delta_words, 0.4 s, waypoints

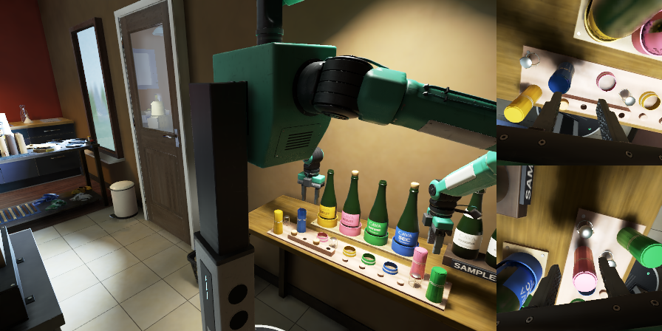R 635 567 841, 0 100 1, -31 1 -95, 54. L 269 528 1159, 0 100 1, 78 1 -63, 49. Base. Camera 700, -1 30 96, 100 2 0

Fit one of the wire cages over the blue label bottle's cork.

R right 16 down 50 near 20 cw 14 open 4 L left 55 down 66 near 36 cw 3 close 4 B500500500
